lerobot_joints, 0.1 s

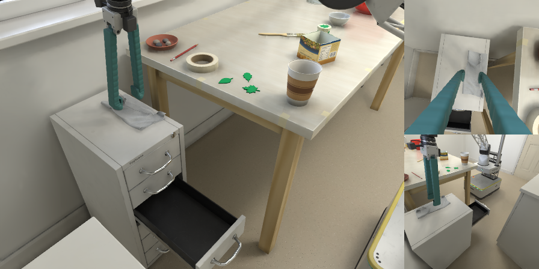R joints -26 60 36 -5 74 27, 1163 513 699, 17 0 -98, 0 -100 0, 60. Torso joints 185. Camera 393 982 1248, 52 -57 -64, -75 -67 -1
{"j1.pos": -26.5, "j2.pos": 60.2, "j3.pos": 36.5, "j4.pos": -4.7, "j5.pos": 74.5, "j6.pos": 27.4, "grip.pos": 32, "t1.pos": 185.4}

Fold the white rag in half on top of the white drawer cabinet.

{"j1.pos": -25.3, "j2.pos": 60.9, "j3.pos": 35.1, "j4.pos": -2.5, "j5.pos": 76.9, "j6.pos": 18.2, "grip.pos": 22, "t1.pos": 185.4}
